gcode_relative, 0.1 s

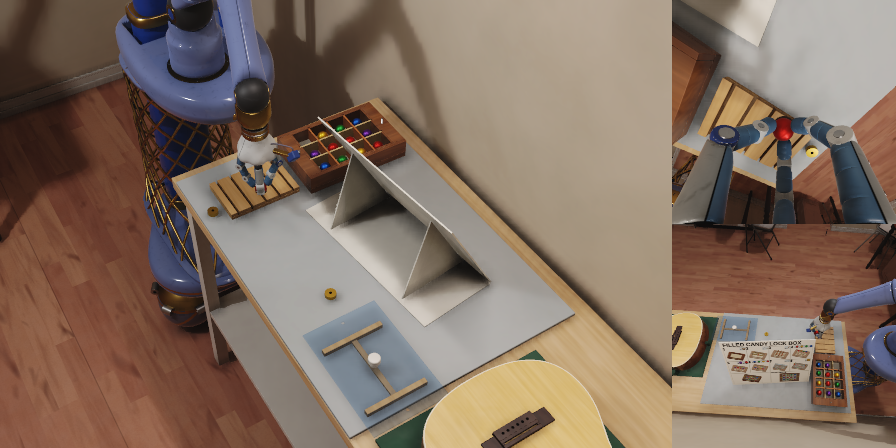R 506 -65 94, 2 -1 -100, 7 -100 1, 20, tips 0 -19 147, 16 9 146, -16 9 147. Base. Camera 1756 -648 1441, -57 36 -73, 53 85 0

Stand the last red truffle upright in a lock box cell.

G91 G1 X-19.0 Y11.4 Z2.5 A0.1 B-0.2 C0.9 S5.5
